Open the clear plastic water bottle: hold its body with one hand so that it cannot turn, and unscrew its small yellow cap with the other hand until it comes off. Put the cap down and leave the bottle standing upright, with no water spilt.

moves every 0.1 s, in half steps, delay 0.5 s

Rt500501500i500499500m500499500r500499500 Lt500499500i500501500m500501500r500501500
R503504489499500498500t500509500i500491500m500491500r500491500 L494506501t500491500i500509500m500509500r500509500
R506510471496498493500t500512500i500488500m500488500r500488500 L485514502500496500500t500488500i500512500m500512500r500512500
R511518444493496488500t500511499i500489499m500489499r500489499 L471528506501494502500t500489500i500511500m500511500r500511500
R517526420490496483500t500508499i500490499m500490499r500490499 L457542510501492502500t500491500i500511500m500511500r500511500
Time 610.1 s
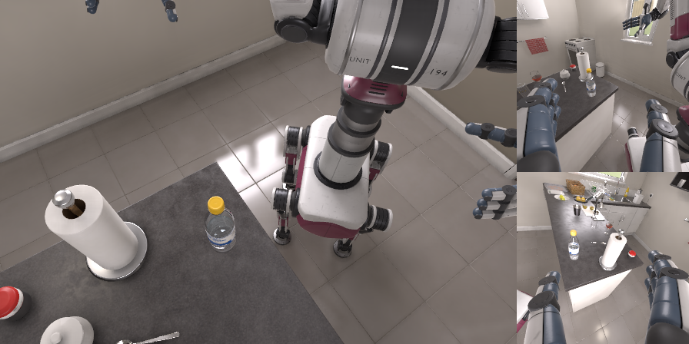C559 R442599408501543410406471485126t500425645i523574647m500574647r477574647e500542418 L587605322406527523526509596126t500576645i523426647m500426647r477426647e703585359

R522532400488496479500t500507500i500489500m500489500r500489500 L448552510502488503500t500493500i500504500m500504500r500504500
R527534393488496477500t500506500i500488500m500488500r500488500 L442554509504486502500t500494500i500504500m500504500r500504500
R532534390488498477500t500507500i500487500m500487500r500487500 L441556510504488502500t500498500i500500499m500500499r500500499
R535534388490500476500t500507500i500488500m500488500r500488500 L439558511502488503500t500495501i500507500m500507500r500507500
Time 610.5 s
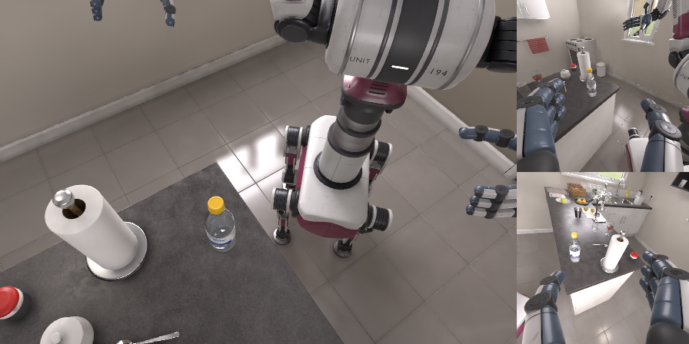C559 R443601404504541409405474484112t500434646i523563647m500563647r477563647e500542417 L585607323406527521524509597113t500567645i523436647m500436647r477436647e703586359

R540534387493500476500t500508499i500488500m500488500r500488500 L440558513502486503500t500500499i500503500m500503500r500503500
R544534387495502477500t500509499i500488500m500488500r500488500 L440556513501486502500t500497499
R547532388498506478500t500510500i500494500m500494500r500494500 L439556511501486502500t500488500i500506500m500507500r500507500
R548532389501508478500t500511500i500495500m500495500r500495500 L438556509502486503500t500499500i500499500m500499500r500499500
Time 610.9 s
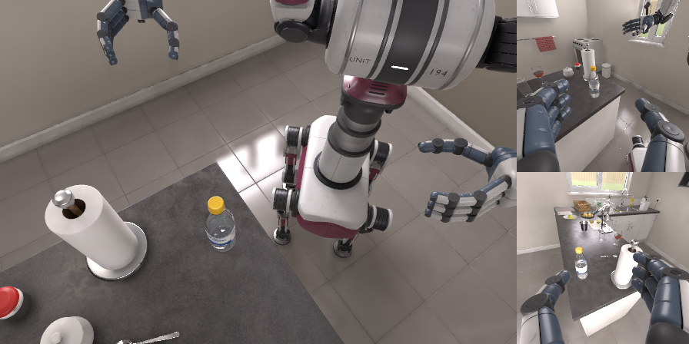C559 R448607382513532406402488483091t500442645i523550647m500550647r477550647e500545408 L573618325404525514516508598098t500559646i523443647m500443647r477443647e699588354

R547532388506512480500t500511500i500496500m500496500r500496500 L438556509502486503500t500493500i500504500m500504500r500504500
R542530388512516481500t500511500 L438556509502486503500t500504499i500497500m500496500r500496500
R538528388516520484500t500504500i500497500m500497500r500497500 L438556509502488503500
R533526389520524486500t500515497i500490498m500490498r500490498e580508482 L438554509502486503500m500497500r500497500
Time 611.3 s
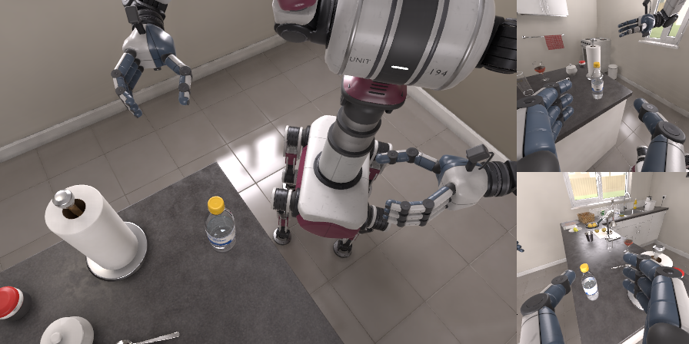C559 R458615358517525405401505484068t500450645i523536647m500536647r477536647e505548397 L560631327403523505507507600092t500556645i523446647m500447647r477447647e692596344

R526522391527532486500t500502500i500499500m500499500r500499500e571490513 L435554509502486503500
R517516401533538489500t500513498i500495499m500495499r500495499e561482528 L435554509502486503500
R514510426535536493500t500499501i500504501m500504501r500504501e545480531 L443544506502488503500
R510506462531530498500e491460562 L458532504502492503500
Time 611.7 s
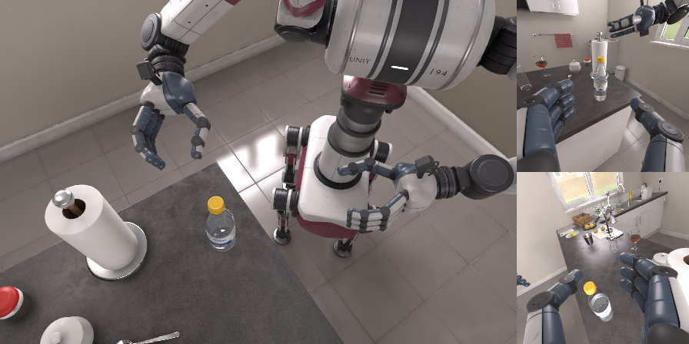C559 R467622333512529405402520494053t500462645i523532647m500532647r477532647e518552387 L546643329402521496497505600087t500552645i523448647m500448647r477448647e682613335

R508504481528526500500e411442600 L469526502501492502500
R507502489528522500500i500502500m500502500r500502500e343454616 L470522504501494502500
R510496489528522500500e307492602 L467522503501494502500
R512492504530524496500e319526576 L462528502501492502500
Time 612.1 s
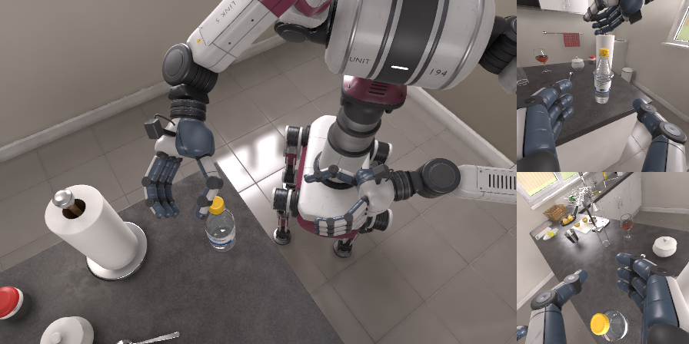C559 R472627311494548413406527521040t500470644i523527646m500527646r477527646e533551387 L532654330403520488488503599091t500555645i523446647m500446647r477446647e669632330

R518496526538524486500e378534541 L454532502501492502500
R523502542541524480500e435528511 L450534502503492501500
R527506552545520473500 L451532499503492501500
R525506557544516471500 L451528499501492502500
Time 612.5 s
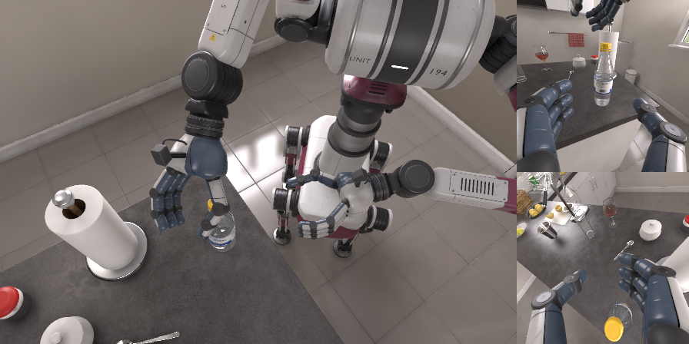C559 R474629307480566427413521544045t500468645i523531647m500531647r477531647e516542404 L525659331403518483483502599091t500555645i523446647m500446647r477446647e661642330

R519508551537512473500 L454522497
R515508540530510477500 L466514497
R511506526521506485500 L477508497
R507504515514504492500 L486506497
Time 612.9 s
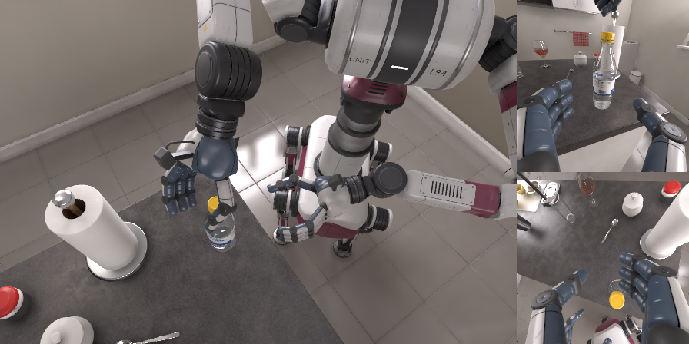C559 R478629314477585452424515563046t500467645i523531646m500531646r477531646e489547415 L515666331404518478478500597092t500555645i523446647m500446647r477446647e651651331

R502504508507502496500 L493502500
hold
R500502500502500499500
hold
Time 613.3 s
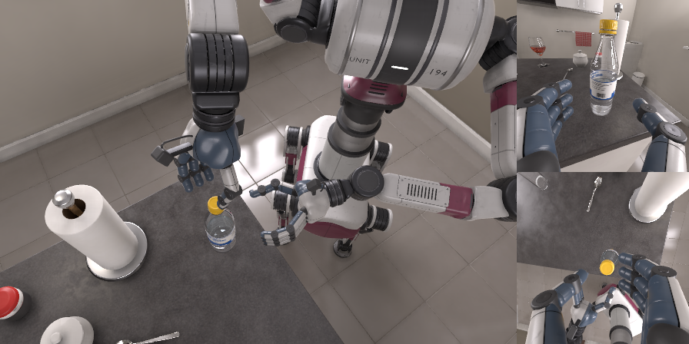C559 R482629324489596474432512572046t500467645i523531646m500531646r477531646e483551415 L506670330405517476475500597092t500555645i523446647m500446647r477446647e641656333

hold
R499502498500502500500 L481504495t500493500i500505500m500504500r500504500
R498504497502504499500 L457508491
R495508496503506498500 L439512488m500505500r500505500
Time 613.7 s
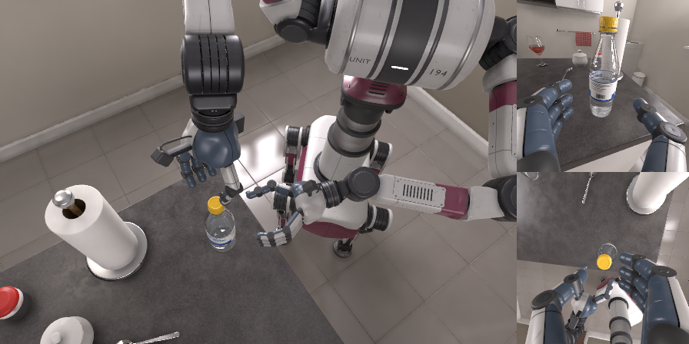C559 R483630326493598480433510574046t500467645i523531646m500531646r477531646e482552414 L505671330405517475475500597092t500555645i523446647m500446647r477446647e639657333

R495510496505506497500 L431512483t500498500i500505500m500505500r500505500
R495512496505508497500 L438510486i500505500m500505500r500505500
R494516494505510497500e494510483 L449508489t500499500i500505500m500505500r500505500
R495516496507510496500 L464508491t500498500i500505500m500505500r500505500
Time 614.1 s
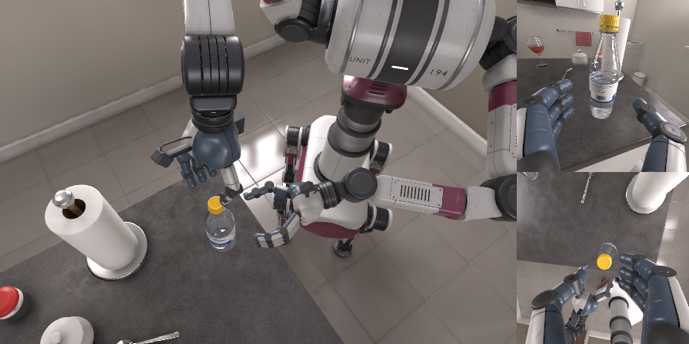C559 R483630326493598481434510574046t500467645i523531646m500531646r477531646e482552413 L502672329405517475475500597087t500553645i523448647m500448647r477448647e637657334

R495516496506510494500 L478506495t500497500i500505500m500505500r500505500
R498516497507512496500 L489502497t500496500i500505500m500505500r500505500
R499518498507512496500 Lt500496500i500505500m500505500r500505500
R499518498505510497500 Lt500496500i500505500m500505500r500505500
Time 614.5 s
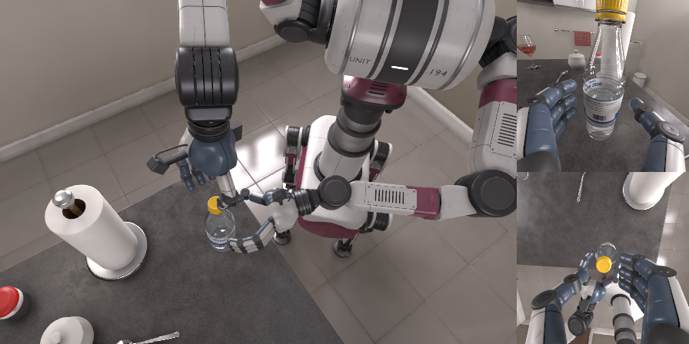C559 R482632325494599484438508578046t500467645i523531646m500531646r477531646e483553410 L489674326405517476475500597079t500550645i523453647m500453647r477453647e624657336

R499518498505510497500 Lt500495500i500505500m500505500r500505500
R499516498507510496500 Lt500495500i500505500m500505500r500505500
R499516498507510496500 Lt500495500i500505500m500501500r500500499
R499516498506510499500 Lt500495500i500505500m500499500r500499500
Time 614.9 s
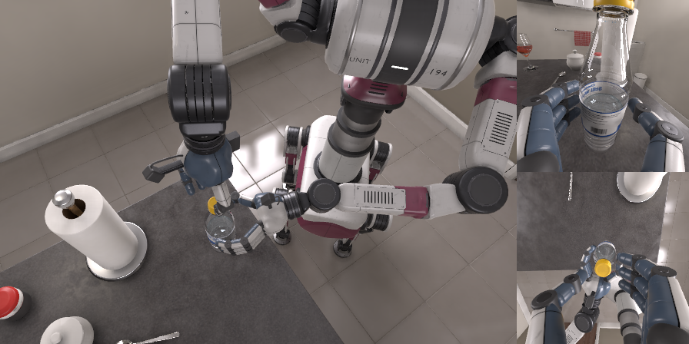C559 R481636324496599491445506584046t500467645i523531646m500531646r477531646e482555406 L484675325405517476475500597070t500547645i523460647m500459647r477459647e619657338

R500512500506508499500 Lt500499500i500501500m500501500r500501500
R500508500503506498500 Lt500486498i500507499m500508499r500508499
R500508500502504499500 Lt500472493i500515497m500516497r500516497
R500506500502504499500 L500502500t500462487i500521494m500521495r500521495
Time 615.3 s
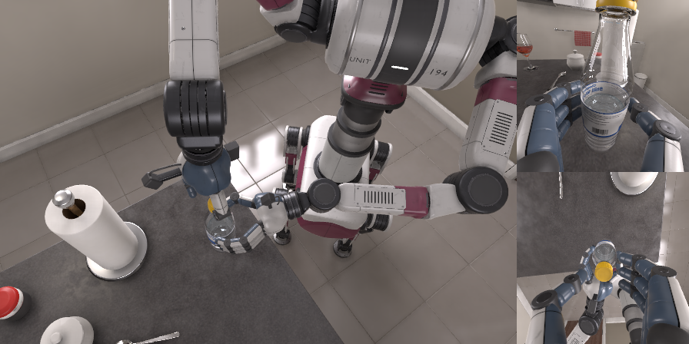C559 R481640324498600495451504587046t500467645i523531646m500531646r477531646e482556402 L484675324405517475475500597062t500543645i523464647m500463647r477463647e619657338

R500504500 L500504500t500464488i500520495r500520496
Lt500463487i500522494m500522495r500522495
L502504499
hold
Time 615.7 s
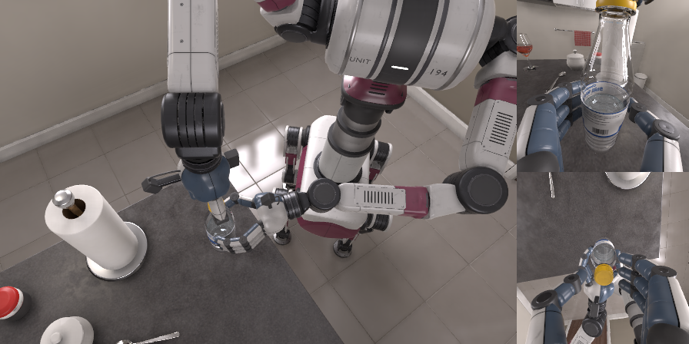C559 R481642324500600499457501590046t500467645i523531646m500531646r477531646e483558399 L484675325405517475475500597059t500540645i523466647m500464647r477464647e619657338

hold
R503502501t500504500i500496500m500496500r500496500
R504504502t500512500i500488500m500488500r500488500
R501504502
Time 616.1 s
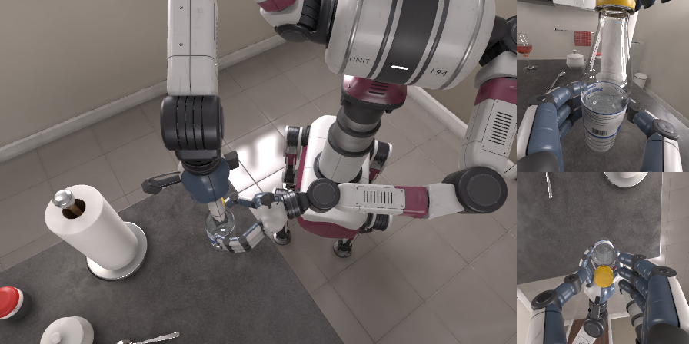C559 R481643324500600500459500591046t500467645i523531646m500531646r477531646e483558399 L484675325405517475475500597052t500537644i523468646m500467646r477466646e618657338

Rt500512500i500488500m500488500r500488500
Rt500512500i500488500m500488500r500488500
Rt500505498i500499499m500498499r500499499
Rt500514494i500497498m500493497r500496498
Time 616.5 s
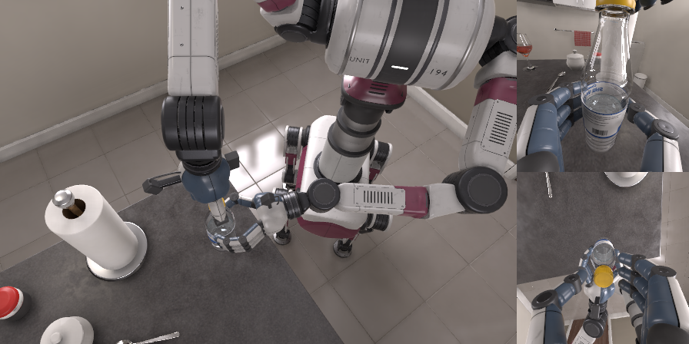C559 R481644324500600500458500591043t500469645i523530646m500530646r477530646e483558399 L484675325405517475475500597052t500537644i523468646m500467646r477466646e618657338

Rt500523488i500494496m500487494r500492495
Ri500492497r500490496
Rt500524489i500491497m500482494r500487496
Rt500522490r500487496
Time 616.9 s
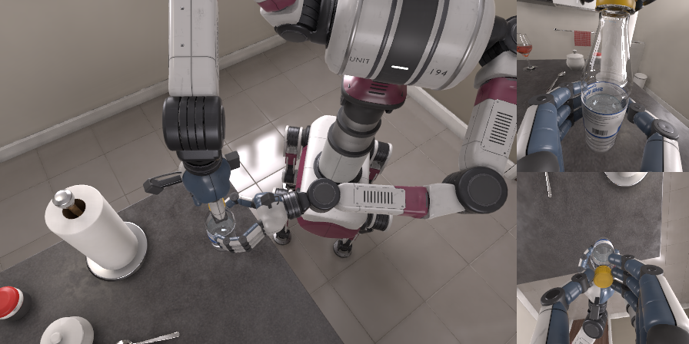C559 R481644324500600500458500591024t500478646i523517647m500520648r477517647e483558399 L484675325405517475475500597052t500537644i523469646m500467646r477467646e618657338

Ri500497499
hold
hold
R506498494500472500500e486510499
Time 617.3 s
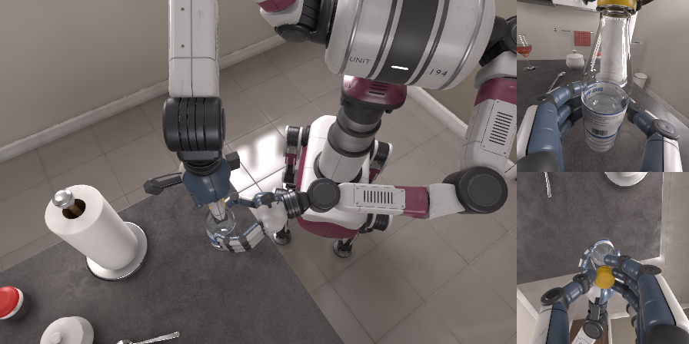C559 R482644324500600500458500591021t500482644i523511643m500521647r477517646e483558399 L484675325405517476475500597052t500537644i523469646m500467646r477467646e618657338

R511498491500440500500e477518497
R510498494499414498500e472520503
R510498497499400498500t500524488i500498499m500479492r500485494e468522505
R507498500500406500500t500527486i500496499m500477491r500482493e469522507
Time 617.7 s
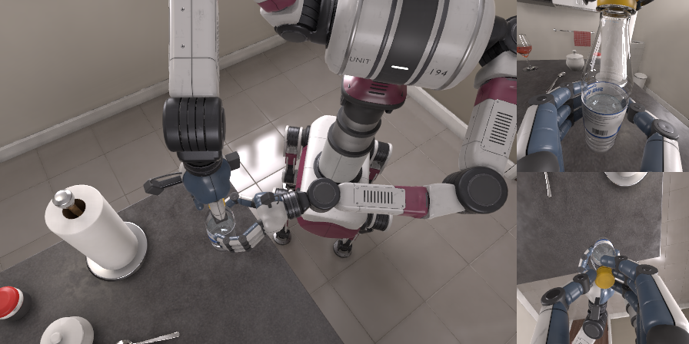C559 R482644324500600500458500591021t500482644i523506642m500521647r477517646e483558399 L484675325405517476475501597052t500537644i523469646m500467646r477467646e618657338

R505498501500424500500t500529484i500495498m500474490r500482493
R503498501499456498500m500471488r500484493
R502498499499484498500m500469487r500487494
Rr500488495
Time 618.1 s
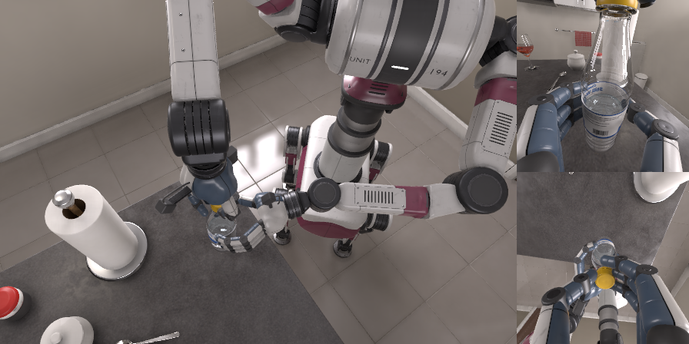C559 R483644323500600500421500561021t500483644i523506642m500522647r477517646e479561398 L484675325405517475474500597052t500537644i523469646m500467646r477467646e619657338

hold
hold
hold
R499496498
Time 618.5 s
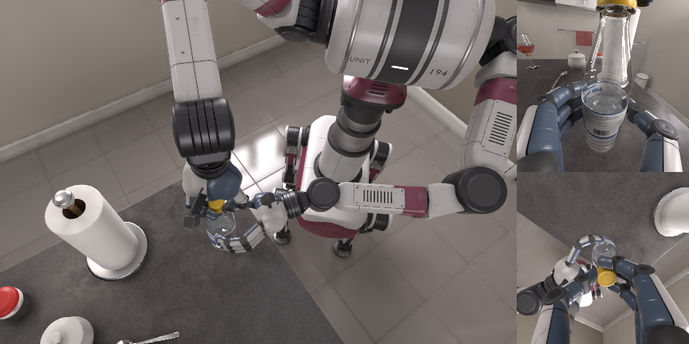C559 R484644323500600500402500522023t500484643i523501640m500525648r477513645e475564399 L484675324405518474473500596052t500537644i523469646m500468646r477467646e618657338

hold
hold
hold
R497496499t500515494m500483495r500494498
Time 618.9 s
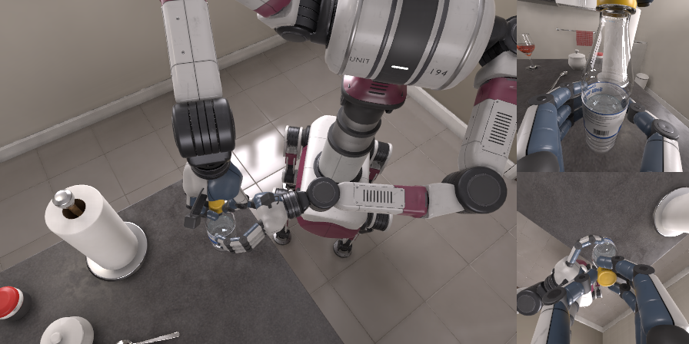C559 R484644323500600501402500522023t500484643i523501640m500525648r477513645e475564399 L484675324405518474473500596052t500537644i523469646m500468646r477467646e618657338

R492498498t500501500m500499500r500499500
Rt500498500i500502500m500501500r500501500
Rt500498500i500503501m500502500r500503500
R497500499500496500500t500497500i500505501m500503500r500505500
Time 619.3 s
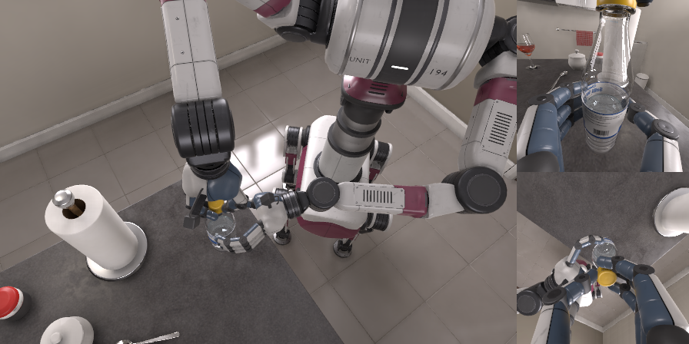C559 R484644323500600501403500522023t500484643i523501640m500525648r477513645e475564399 L484675324405518474473500596052t500537644i523469646m500468646r477467646e618657338

R497498499500504500500t500492500i500515503m500506499r500512500
R494496501500536500500t500485500i500523505m500509499r500520501
R490496503500572500500t500483500i500522505m500504499r500519500e517484501
R491498505500590500500t500491500i500516503m500500499r500509500e522480501
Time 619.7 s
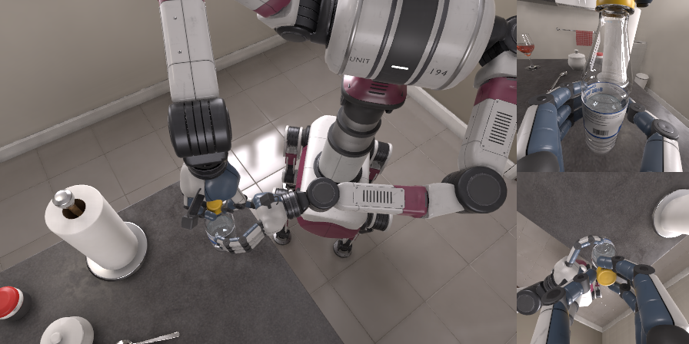C559 R484644323500600500402500521028t500482644i523501640m500527648r477514646e475565399 L484675324405518474474500596052t500537644i523469646m500468646r477467646e618657338

R493500504500588500500t500497500i500509501r500501500e526478501
R497500502500568500500m500498500e522482498
R498500504501544502500 L500504500
R498500501501522502500i500502501m500499500
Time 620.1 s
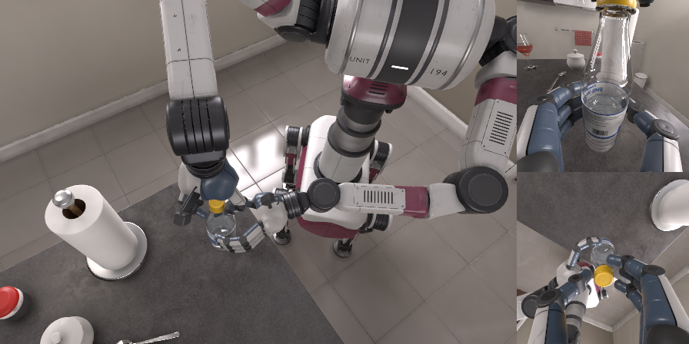C559 R483643323500600500408500539044t500472644i523518644m500534647r477528646e475564399 L484675325405518475475500597052t500537644i523469646m500468646r477467646e618656338

R500500500
hold
hold
hold
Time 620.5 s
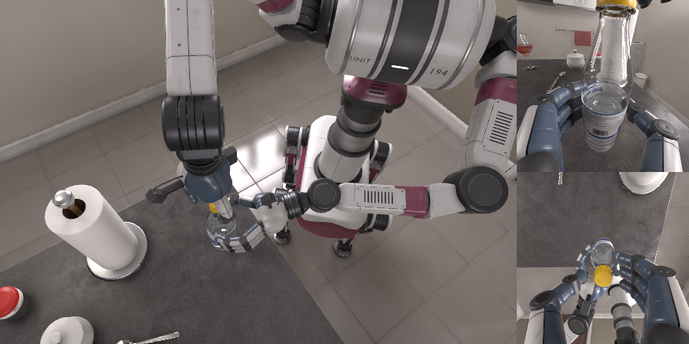C559 R482643324500600500444500583049t500466644i523530646m500532647r477532646e480560399 L484675325405517475475500597052t500537644i523469646m500468646r477467646e619657338

hold
R500502500
hold
R498502501
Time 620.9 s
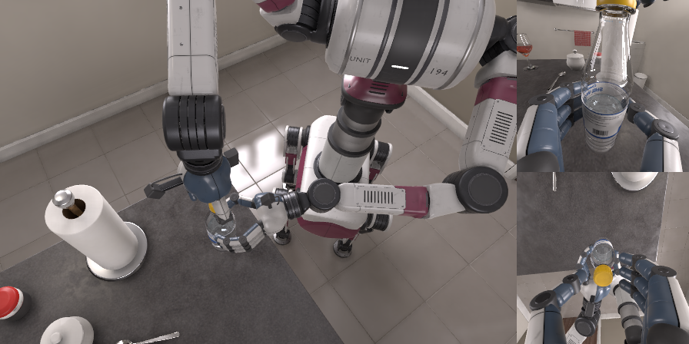C559 R482643324500600500449500586048t500466644i523532647m500532647r477532646e482559399 L484675325405517475475500597052t500537644i523469646m500468646r477467646e618657338

hold
hold
hold
R500504500t500508501i500491500m500491500r500492501
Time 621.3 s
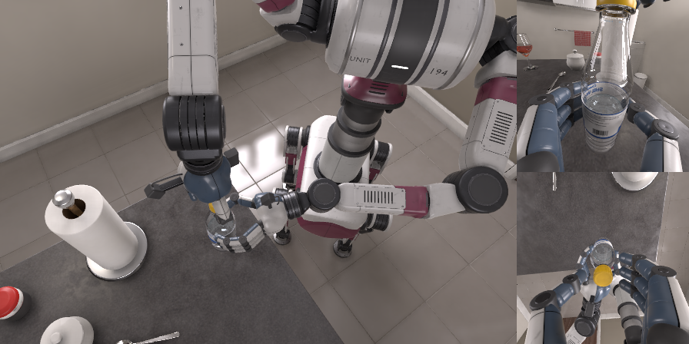C559 R482643324500600500449500586048t500466644i523532647m500532647r477532646e482559399 L484675325405517475475500597052t500537644i523469646m500468646r477467646e618657338

R500508500t500511501i500487500m500488500r500489501
Rt500511500i500487500m500488500r500488500
Rt500512500i500487500m500488500r500487500
Rt500513500i500492500m500489500r500488500
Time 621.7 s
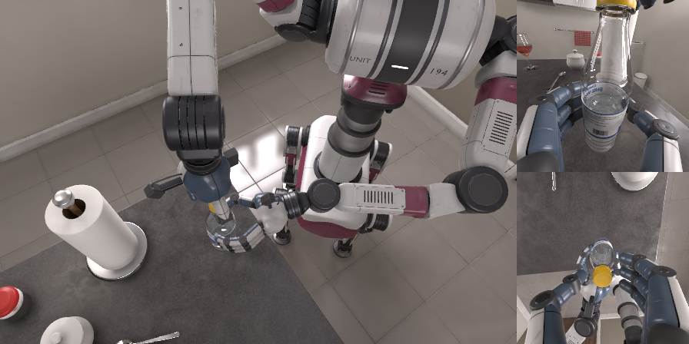C559 R481643324500600500449500586048t500466644i523532647m500532647r477532646e482559399 L484675325405517475475500597052t500537644i523469646m500468646r477467646e618657338

R500500500t500500499i500494500m500499500r500494500
Rt500507497i500496498m500495498r500496498
Rt500521491i500490496m500487495r500489495
Rt500529487i500488494m500484494r500486494
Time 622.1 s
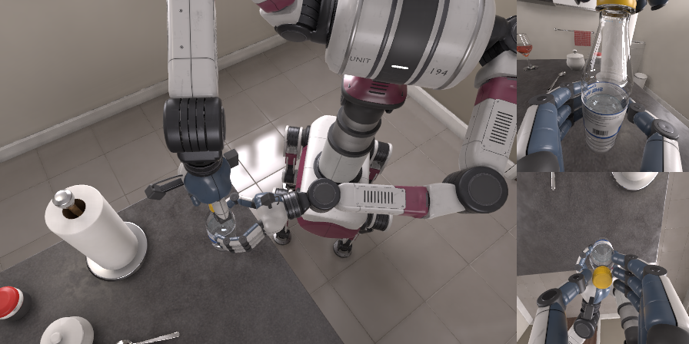C559 R481644324500600500449500586030t500474645i523521647m500522647r477523647e482559399 L484675325405517475475500597052t500537644i523469646m500468646r477467646e618657338

Rm500484494
Rm500483494r500485494
R500500500i500498500r500484494
Rt500524488m500482493
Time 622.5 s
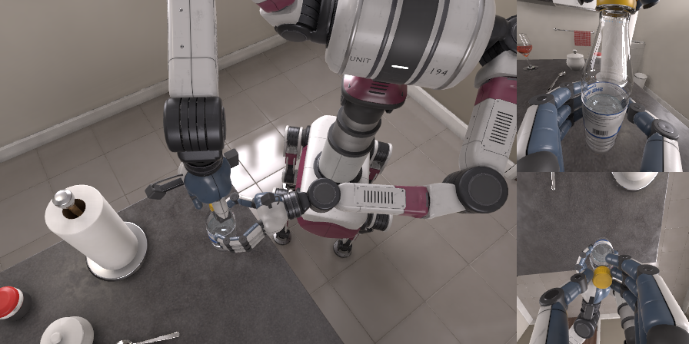C559 R481644324500600500449500586023t500478645i523512646m500518647r477516647e482559399 L484675325405517476475500597052t500537644i523469646m500468646r477467646e619657338

hold
hold
R504500495499472498500
R510500489499440498500e478520499
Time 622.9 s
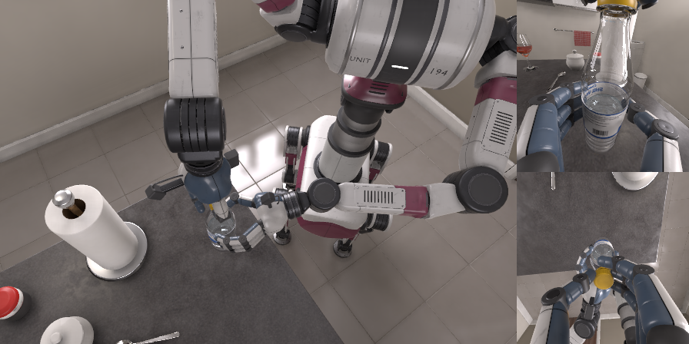C559 R482644324500600500449500586020t500481645i523501641m500519647r477517647e482559399 L484675325405517476475500597052t500537644i523469646m500468646r477467646e618657338

R511498491500414500500e469526500
R510498494500398500500t500526487i500498499m500479492r500481492
R508498498499406498500t500529485i500497498m500475490r500481492
R505498501499424498500t500531483i500495497m500470488r500480491
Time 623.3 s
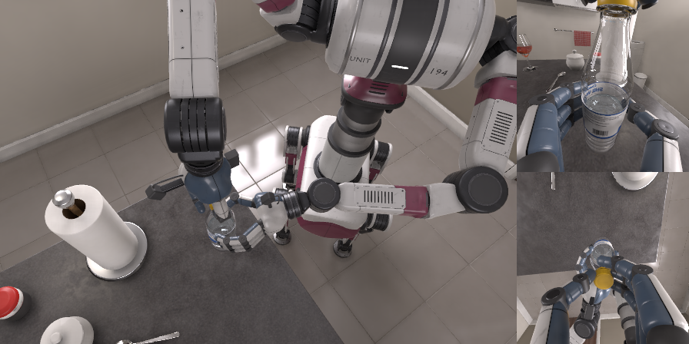C559 R482644324500600500446499584020t500481644i523501642m500519647r477517647e482559399 L484675325405517476475500597052t500537644i523469646m500468646r477467646e619657338

R504498500497456499500m500467486r500484493
Ri500498499r500486493
R501498497499496498500t500529484m500464485r500489495
hold
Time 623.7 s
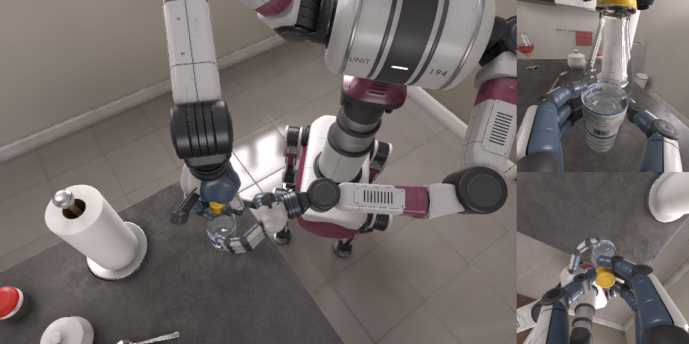C559 R484644323500600501410499543022t500482644i523501642m500522648r477515647e477563398 L484675324405517474474500597052t500537644i523469646m500468646r477467646e619657338

hold
R502498499500464500500e485514502
R504498502500428500500
R504498502499416498500t500528484m500463484r500491495
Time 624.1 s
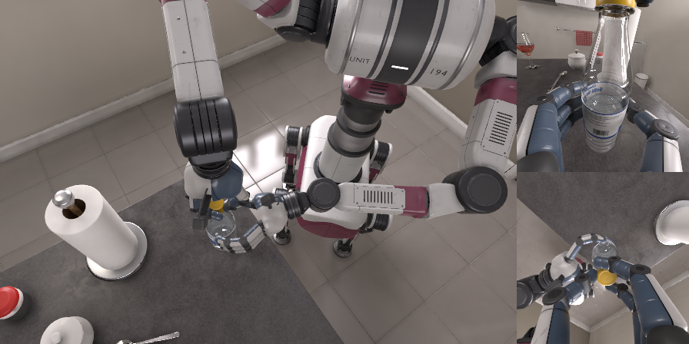C559 R485644323499600500400499510024t500484644i523496639m500526648r477509645e474565399 L484675324405518474474499596052t500537644i523469646m500468646r477467646e618657338

R504496502499420498500
R503498501499448498500m500460482r500497498
Rr500500501
R502498499m500459482r500504503
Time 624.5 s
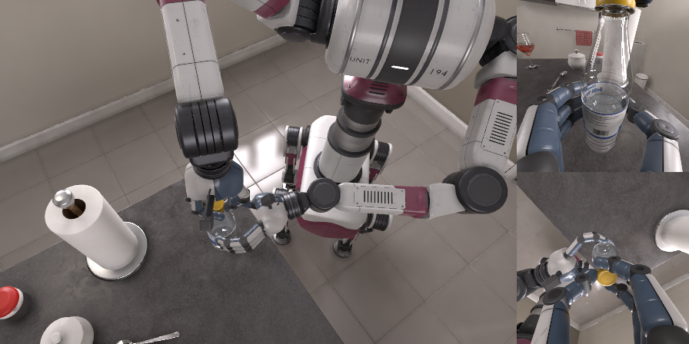C559 R485644323499600501400499492023t500485643i523496639m500526649r477508645e473566399 L484675324405518474474499596052t500537644i523469646m500468646r477467646e618657338

hold
Rt500520489m500474491r500503502
R499498503t500507497m500488497r500501500e492506502
R497500507t500499500i500501500m500501500
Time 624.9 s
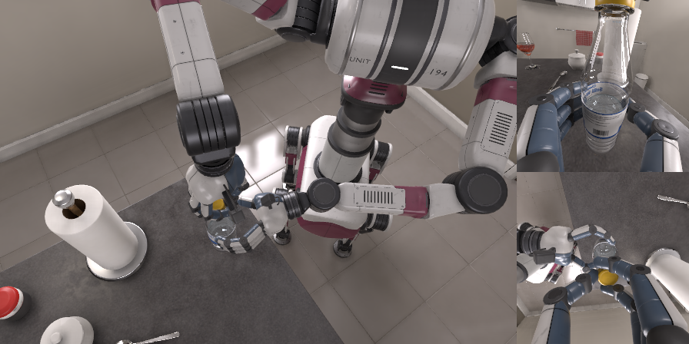C559 R485644324499600500414499450024t500486643i523496639m500527649r477502641e470569400 L484675324405518474474499596052t500537644i523469646m500468646r477467646e618657338

R496500505t500498500i500502500m500501500r500502500
R496500500t500497500i500504501m500502500r500504501
R496500498t500496500i500505501m500503500r500505501
R493500497502504499500t500486501i500522505m500508498r500523504
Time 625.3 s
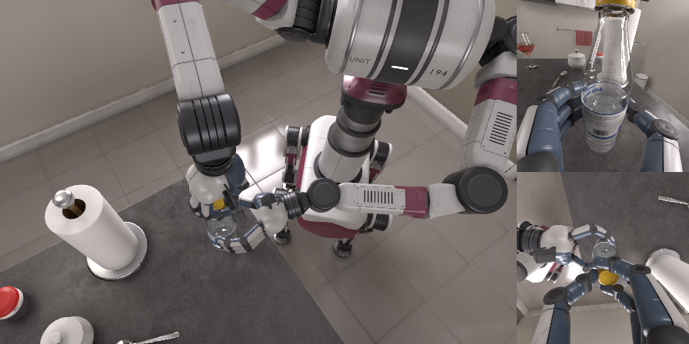C559 R486644324499600500414499449024t500486643i523496639m500528649r477502642e470569400 L484675324405518474474499596052t500537644i523469646m500468646r477467646e619657338

R495500496500524500500t500479501i500528506m500509498r500528504
R497500495500550500500t500484501i500525505m500504498r500537503
R497498495500574500500t500492500i500518502m500499499r500520501e517484494
R494498494500590500500t500498500i500510501m500496499r500506501
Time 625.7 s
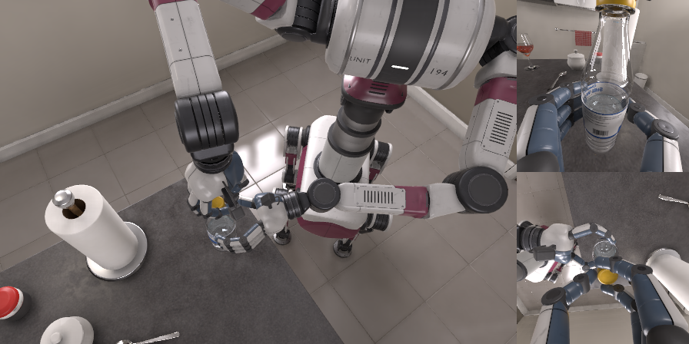C559 R485644325500600500414500449030t500482644i523499640m500530649r477502641e468569401 L484675324405518475474500597052t500537644i523469646m500468646r477467646e618657338

R491498496500596500500i500506501m500497500r500497501
R492498498500598500500m500498500e526480496
R491498501500598500500
R492498502500594500500i500501500
